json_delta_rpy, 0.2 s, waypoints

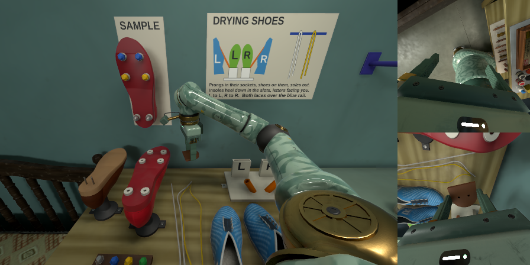R 486 -457 957, -1 -1 -100, 80 -60 0, 58. L 313 177 724, 0 0 -100, 0 -100 0, 110. Base. Head -55 25. Camera 181 -76 1267, 52 -74 -42, -82 -57 0

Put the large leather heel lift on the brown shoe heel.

{"right": {"position": {"x": 32.6, "y": 44.3, "z": 15.0}, "rotation": {"roll": 0.1, "pitch": -0.1, "yaw": -22.4}, "grip": 0.44}, "left": {"position": {"x": 0.0, "y": 0.0, "z": 0.1}, "rotation": {"roll": -0.1, "pitch": 0.0, "yaw": 0.0}}, "base": {"forward": 0.0, "left": 0.1, "turn_left": 0.0}}
